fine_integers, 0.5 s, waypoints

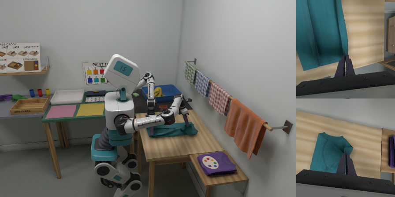R 592 -63 98, 34 -9 -94, 0 -100 9, 4. L 291 -69 41, 0 -24 -97, 0 -97 24, 5. Base. Camera -9 -1401 1024, 17 88 -44, 98 -18 2
59150,-6303,9781,30070,174,5248,414,29064,-6896,4105,28976,74,53,460,0,0,0

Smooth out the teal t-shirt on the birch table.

59085,-869,8091,29908,3297,5504,642,29070,-5057,3768,28157,73,21,361,-10,-1,0
